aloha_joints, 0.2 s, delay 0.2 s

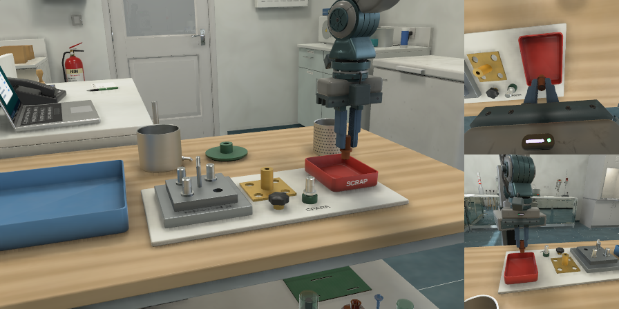R joints 26 37 21 100 -17 47 19, 573 -95 99, -1 0 -100, -27 -96 0, 15. Torso joints 552. Base. Camera 24 495 333, 81 -49 -31, -53 -85 -3
[0.456, 0.642, 0.371, 1.742, -0.296, 0.823, 0.328, 0.13, 0.552, 0.000, 0.000, 0.000]

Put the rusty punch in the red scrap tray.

[0.465, 0.648, 0.366, 1.743, -0.299, 0.814, 0.319, 0.00, 0.552, 0.000, 0.000, 0.000]
